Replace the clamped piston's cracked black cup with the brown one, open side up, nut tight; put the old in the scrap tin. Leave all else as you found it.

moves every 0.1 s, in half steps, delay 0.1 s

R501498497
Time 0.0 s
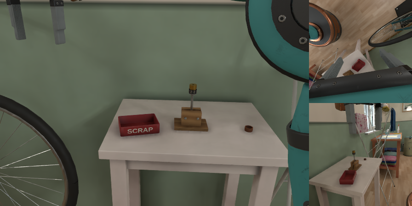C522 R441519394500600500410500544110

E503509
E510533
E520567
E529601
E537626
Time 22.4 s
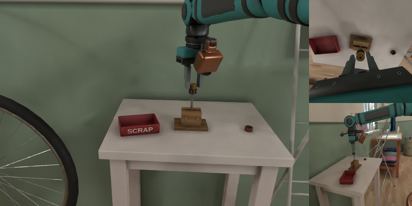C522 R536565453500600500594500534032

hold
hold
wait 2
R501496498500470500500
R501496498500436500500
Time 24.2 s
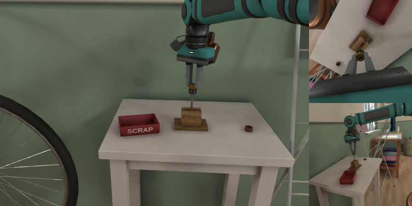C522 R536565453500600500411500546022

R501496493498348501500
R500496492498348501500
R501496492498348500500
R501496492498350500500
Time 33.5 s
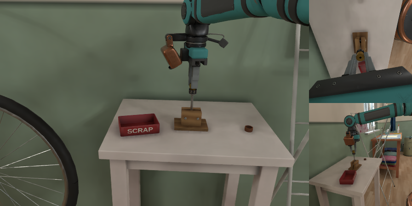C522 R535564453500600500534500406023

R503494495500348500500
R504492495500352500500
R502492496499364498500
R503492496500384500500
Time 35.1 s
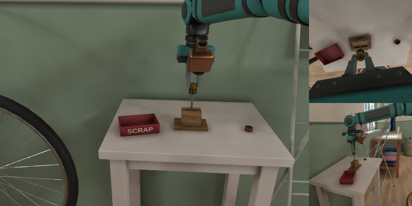C522 R536564453500600500600500503033

hold
hold
R502498496500512500500
R502494496500538500500
R502492496500574500500
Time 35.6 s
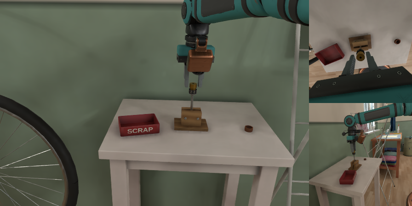C522 R536564453500600500600500500033

R502492498502608500500
R502496498502632500500
R501498498502644499500
R501498497500648500500
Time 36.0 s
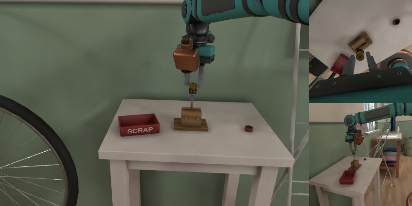C522 R536563453501600500578500438033

R500498497500650500500
R500498497500650500500
R502498496500652500500
R501498496500652500500
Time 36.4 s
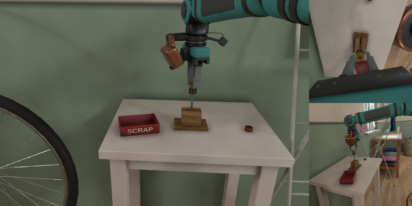C522 R536564453501600500517499401033

R502498496502652500500
R500498498502650500500
R501496497502650499500
R501496497502650499500
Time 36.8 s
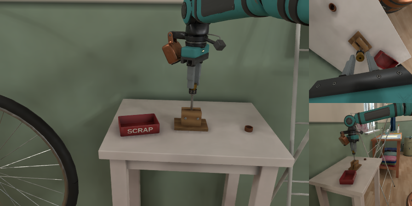C522 R536564453501600499438500421033

R500498497500650500500
R499498497500652500500
R501498498500652500500
R500498498500652498500
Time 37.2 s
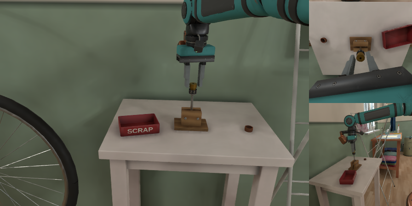C522 R536564453500600499400500493033

R502498498502650498500
R501498498502650500500
R501498497502650499500
R500496497500650500500
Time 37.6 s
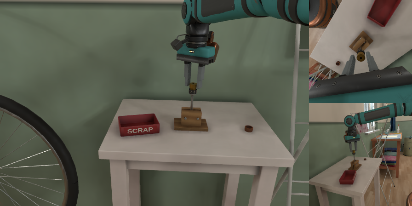C522 R536564453500600500428500569033

R500496497500650500500
R499498497500652500500
R501498498500652500500
R500498498500652500500
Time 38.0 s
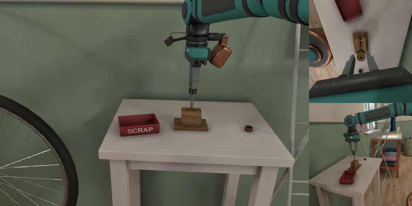C522 R536564453500600500513500599033

R502498498500650500500
R501498497500644500500
R501496497500630500500
R500496497500604500500
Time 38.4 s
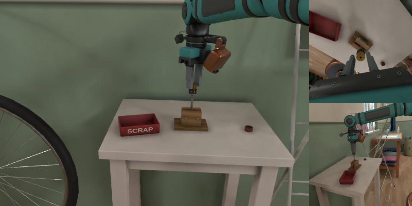C522 R536564453500600500575500567033

R501496498500566500500
hold
hold
hold
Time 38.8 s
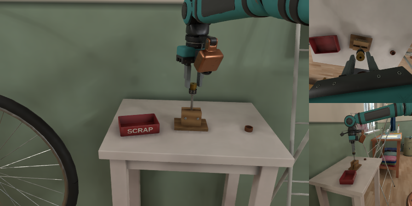C522 R536564453500600500594500535033

hold
R501498496500500500467
hold
hold
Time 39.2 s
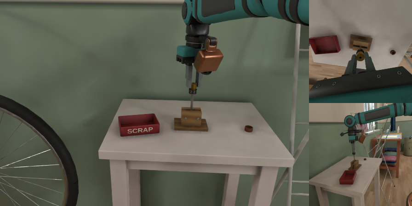C522 R536564453500600500594500534023

hold
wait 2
R501498496500470500500
R501498496500436500500
R500498496500398500500
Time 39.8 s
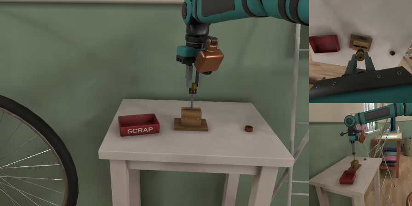C522 R536564453500600500589500546023

R500498496500372500500
R500498497500358500500
R500498497500350500500
R499496496500348500500
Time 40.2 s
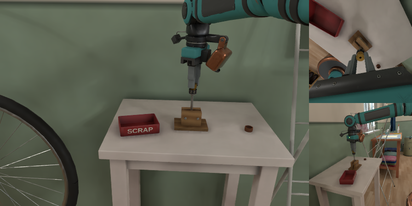C522 R536564453500600500536500593023

R500496496500348500500
R499496494500348500500
R500496494498348500500
R500496494498348500500
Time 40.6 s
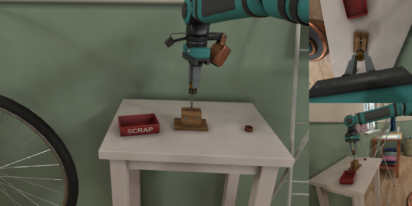C522 R536564453500600500456500590023

R499496493498348499500
R501496493497348500500
R499496493497348500500
R501496493498348501500
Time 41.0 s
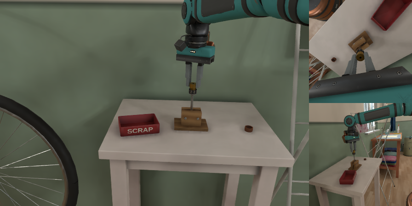C522 R536564453500600500404500528023

R500496492498348501500
R501496492498348500500
R501496494498348500500
R502496494498348499500
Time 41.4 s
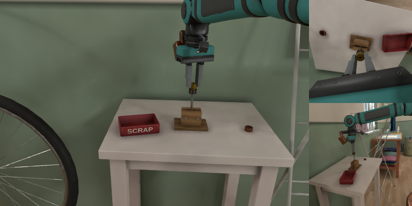C522 R536564453500600500410501456023

R501496494498348499500
R503496494497348500500
R503496493497348499500
R502496495497348499500
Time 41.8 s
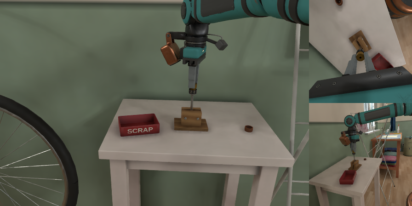C522 R536564453500600501472501404023

R503496495498348498500
R502496496498348498500
R503494497498348500500
R502494496498348499500
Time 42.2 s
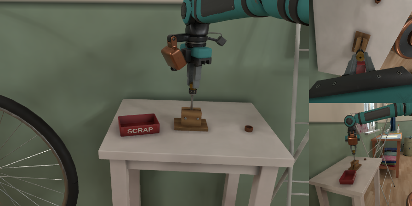C522 R536564453501600500561500421023

R502494497500350500500
R502494496500364500500
R501494497500384500500
R501494497499422498500
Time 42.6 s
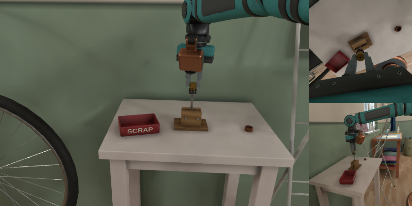C522 R536563453500600500599500485023

hold
hold
hold
hold
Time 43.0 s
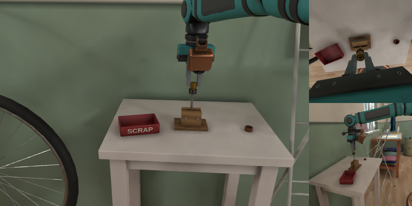C522 R536563453501600500600499504023

hold
R500478496
R500456496
R502430496500504500500
R506418500500514500500
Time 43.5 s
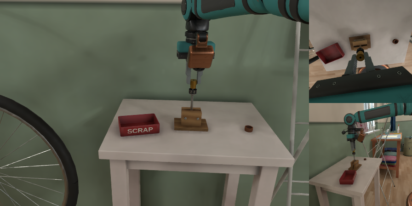C522 R536560453501600500600499504023

R526428509500546500500
R546452517500582500500
R559490520500612500500
R560520521502626500500
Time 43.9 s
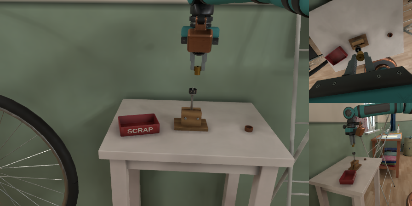C522 R541550455501600500595499468023

R554542518502632499500
R550550516503634501500
R545556515503634500500
R544558513502634501500
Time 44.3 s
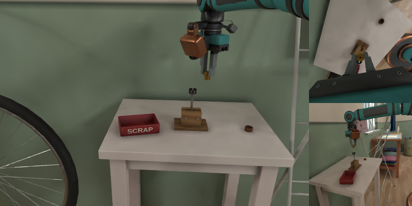C522 R549558458501600500549500413023

R543560513500636500500
R542560514500636500500
R538560514500636500500
R539562512502636500500
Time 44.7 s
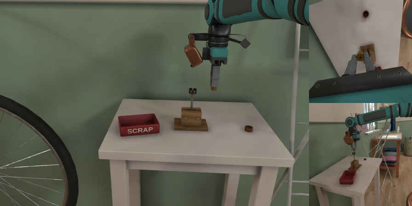C522 R555566460500600499486499401023

R538564511502636500500
R535566510502634499500
R537572511500628500500
R538578512500616500500
